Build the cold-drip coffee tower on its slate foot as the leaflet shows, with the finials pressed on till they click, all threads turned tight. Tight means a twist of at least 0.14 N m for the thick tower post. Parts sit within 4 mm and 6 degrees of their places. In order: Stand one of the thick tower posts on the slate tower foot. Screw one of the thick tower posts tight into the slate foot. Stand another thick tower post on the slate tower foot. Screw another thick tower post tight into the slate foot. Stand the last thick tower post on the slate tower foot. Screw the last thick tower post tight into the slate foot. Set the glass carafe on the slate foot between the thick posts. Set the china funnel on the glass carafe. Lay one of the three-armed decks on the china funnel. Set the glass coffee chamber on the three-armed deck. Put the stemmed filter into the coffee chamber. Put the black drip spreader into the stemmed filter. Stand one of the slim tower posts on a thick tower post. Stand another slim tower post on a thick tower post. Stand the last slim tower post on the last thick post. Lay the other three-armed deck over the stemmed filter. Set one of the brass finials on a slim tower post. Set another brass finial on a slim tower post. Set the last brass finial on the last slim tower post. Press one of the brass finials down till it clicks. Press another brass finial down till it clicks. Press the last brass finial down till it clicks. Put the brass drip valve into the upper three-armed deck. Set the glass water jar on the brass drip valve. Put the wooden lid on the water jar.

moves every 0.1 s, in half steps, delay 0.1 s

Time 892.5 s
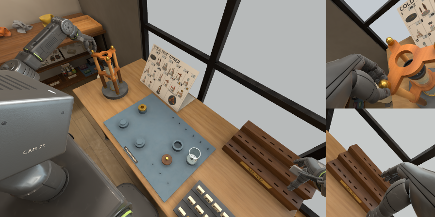C551 R608619284500600500566500575081t513490603i518589604m503590605r489590602l476588586e558590201 L401623456499600500456500410012t512474604i520449605m505450605r491464547l482465543e365597368

hold
L500498498
hold
hold
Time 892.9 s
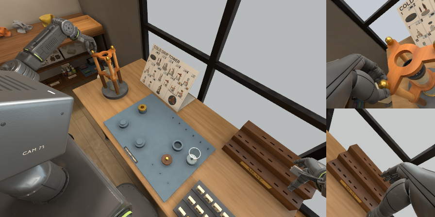C551 R608620284500600500566500575081t513490603i518589604m503590605r489590602l476588586e558590201 L402624456499600500456500410012t511474604i520449605m506450605r491464547l482465543e365597368

Lt503486496
hold
hold
L498500498t501489497i499506498m499504498
